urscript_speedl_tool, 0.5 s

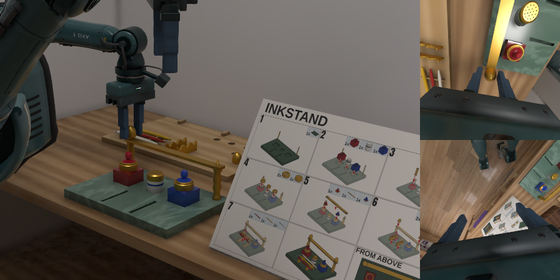R -60 211 1020, 0 100 0, -18 0 98, 110. L -167 497 1534, 0 100 0, -64 0 -77, 33. Base. Camera 613, 1 32 95, 100 -3 0

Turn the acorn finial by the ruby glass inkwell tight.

speedl(in_tool([0.000, 0.000, 0.000, 0.00, 0.00, 0.00]), a=5) # right
rq_move(0) # right
speedl(in_tool([0.000, 0.000, 0.002, 0.01, -0.02, -1.98]), a=5) # left
rq_move(178) # left
set_base([0.000, 0.000, 0.000])
